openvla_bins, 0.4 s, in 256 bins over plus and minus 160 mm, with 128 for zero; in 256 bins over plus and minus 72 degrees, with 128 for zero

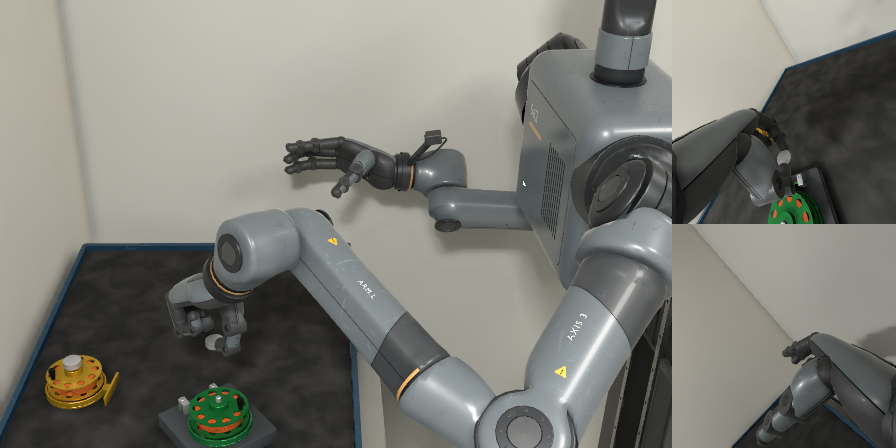R -33 -84 1435, -78 36 -52, -62 -55 55, 96, tips 17 -13 122, 29 106 123, 6 107 125, -18 107 121. L -159 154 1152, -1 88 48, 76 32 -56, 8, tips 16 -28 108, 25 -61 110, 6 -45 63, -14 -42 56. Base. Camera 783, 0 -88 -48

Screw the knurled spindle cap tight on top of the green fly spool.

128 128 128 128 128 128 255 128 128 128 128 128 128 128 128 128 128 128 128 138 161 90 128 125 126 0 128 128 128 128 128 128 128 128 128 128 128 128 128 128 128
